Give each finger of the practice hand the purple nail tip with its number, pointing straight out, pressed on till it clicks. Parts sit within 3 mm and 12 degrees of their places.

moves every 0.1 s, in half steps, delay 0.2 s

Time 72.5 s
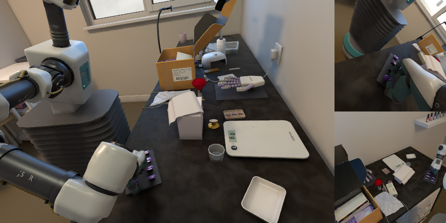C533 R462606331509600501473501596005t518532607i518560608m507545563r490542556l478542551e396532320

R496464502
R500460502498502500500
R519454494496516496500
R544446483491532495500
R569436468489552493500
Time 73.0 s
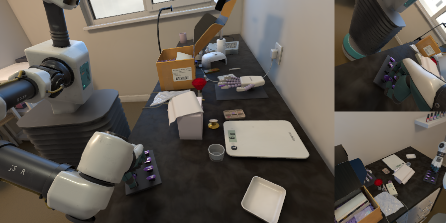C533 R462599331509600501473501596005t518532607i518560608m507545563r490542556l478542551e394531320

R586426456489564491500
R589434446493568493500
R580452443498562496500
R563476451500546500500
R544490463500530500500
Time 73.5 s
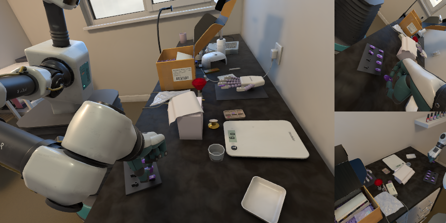C533 R482583320511599488522509597005t518532607i518560608m507545563r490542556l478542551e403519325

R520498482
hold
hold
hold
R498498502498502500500
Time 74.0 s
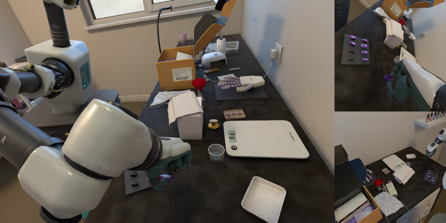C533 R490582313509599487539509592005t518532607i518560608m507545563r490542556l478542551e408518327

R498498502
R496496502500500500500
R496496504 B501502503
B504506513
B508513527
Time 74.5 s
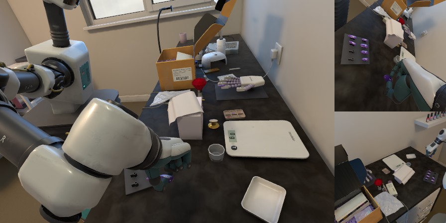C533 R490582313509599486540509591005t518532607i518560608m507545563r490542556l478542551e409518327

R501496506 B512521542
B515528554
B518533565
B519536573
B520538577
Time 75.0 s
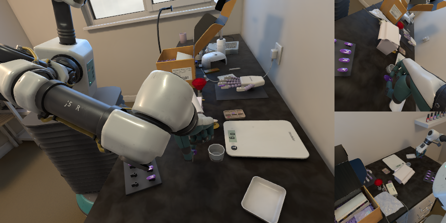C533 R508582335510599488530509595005t518532607i518560608m507545563r490542556l478542551e426518340

B520539578
B520538575
B519535571
B517531563
B514525552
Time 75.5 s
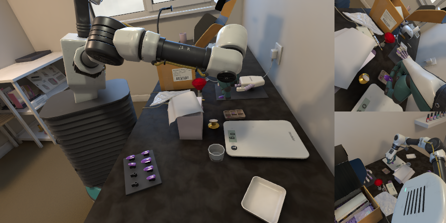C533 R543582397513599490503509600005t518532607i518560608m507545563r490542556l478542551e462518379

B511519540
B507512525
hold
hold
hold
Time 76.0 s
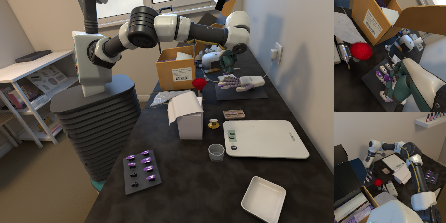C533 R556582440514599493486509599005t518532607i518560608m507545563r490542556l478542551e479518408

hold
hold
hold
hold
hold
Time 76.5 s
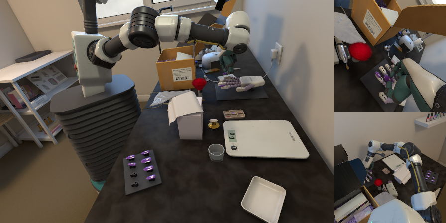C533 R556582440514599493486509599005t518532607i518560608m507545563r490542556l478542551e479518409

R500498498502502500500t500508496r500501500
R515502486506514497500
R531512472510528495500
R542528465508540499500
R542540465505544508500
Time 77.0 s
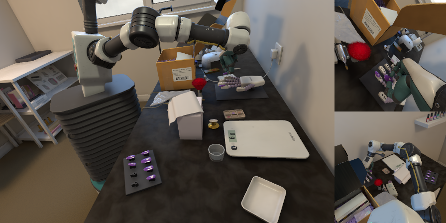C533 R557583439515599494489508599005t518532607i518560608m507545563r490543556l478542551e479519409

R534540478501538510500
R519530490501526508500
R506514497
R500502498500504500500
R496496500
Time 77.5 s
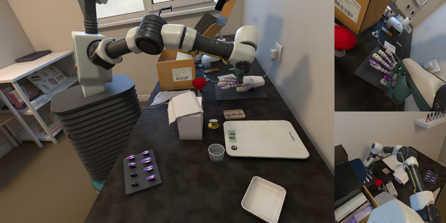C533 R566592433508600494520504598005t517532607i518560608m507545563r490543556l478542551e484525411

hold
hold
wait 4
R494494503
hold
hold
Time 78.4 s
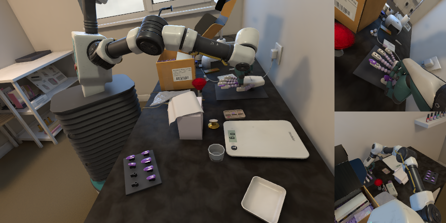C533 R567593432508600494522504597005t517532607i518560608m507545563r490543556l478542551e484525412

hold
R494504501498502500500
R494514503
R494516503498502498500
R494512503
R494506501
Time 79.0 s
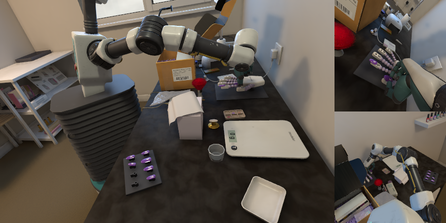C533 R566594433507600493523505597005t517532607i518560608m507545563r490543556l478542551e484525411

hold
R496498500
hold
hold
hold
hold
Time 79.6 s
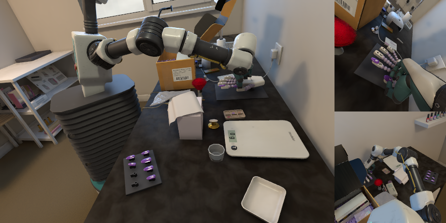C533 R566597433508599493523505597005t517532607i518560608m507545563r490543556l478542551e484526411

hold
hold
R496496502500502500500t500508496i502492496
R496498502
R496502500502502498500
R494504501
R494502501
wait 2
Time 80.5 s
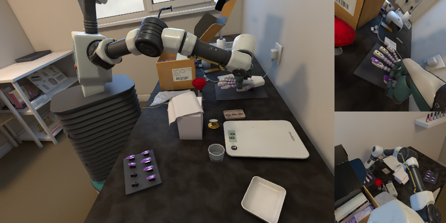C533 R566598433509599494524504597005t516533607i519560608m507545563r490543556l478542551e483526410

R496502500t501511494i501489494
hold
R496502500t502512494
R496504500
hold
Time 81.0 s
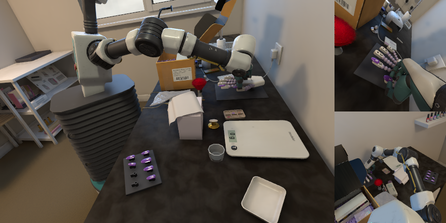C533 R566598433509599494524504597005t517532607i518560608m507545563r490543556l478542551e483527410

R494506501
hold
hold
Rt502514493i503487493
R494506501t502517491i503485491
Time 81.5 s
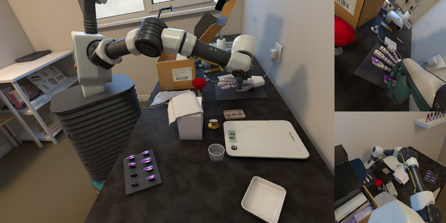C533 R566598433509599494525504597005t517532607i518560608m507545563r490543556l478542551e483527410

R494508501i503484491
R494508501t503517490i500486492
Rt504518489i501489496
R494504501t504520487i501492499
Ri499497502
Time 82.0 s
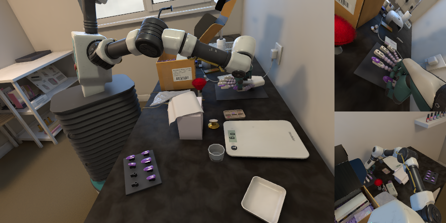C533 R567599433509599494525504597003t516532609i521553602m507545563r490543556l478542551e483527410

Rt503516490i498498503
Rt503517489
Rt502514490i499500503
R496498502t502512491i499502504
Rt502511492i499503505
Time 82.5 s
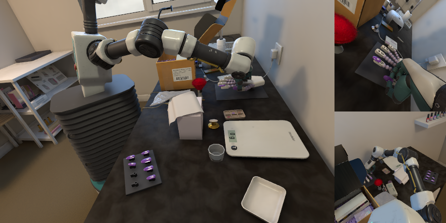C533 R566599432509599494525504597000t517534608i520551603m507545563r490543556l478542551e483527410

R496498500t502510492i499503505
Rt501509493
Rt501506496i500500502m500500499
Ri500500501
hold
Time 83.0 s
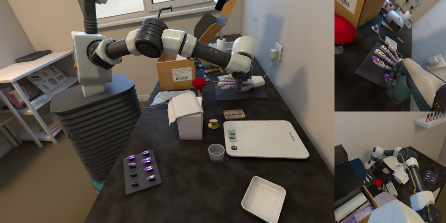C533 R566599432509599494524504597000t518535606i519556606m507545563r490543556l478542551e483527410

hold
hold
hold
R494498501
R496494500
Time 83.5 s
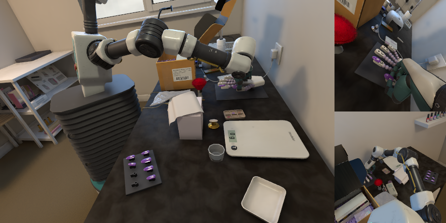C533 R566599432509599494525504597000t519535605i519556606m507545562r490543556l478542551e483527410

R496492500
R496488500
R494486503
R494486503t500506497i500495500
hold
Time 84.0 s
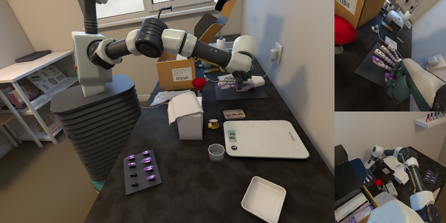C533 R566598432509599493524504597000t519537605i519558607m507545562r490543556l478542551e483527410

hold
Rt500504498i501497498
R496496500t500502499i501498498m500500502l501499501
Rm500500503r500499502l501499502
R496496500i500498499m500499503
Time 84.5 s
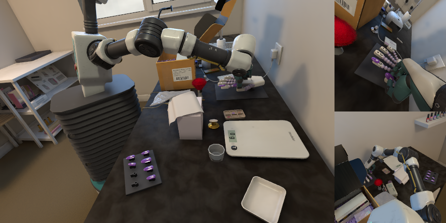C533 R566597432509599494524504597000t518537605i519557608m507545562r490543556l478542551e483526410

Rm500499502r500499502l500499502
hold
R492496497500496500500
R485494492500490500500
R474492485500482498500
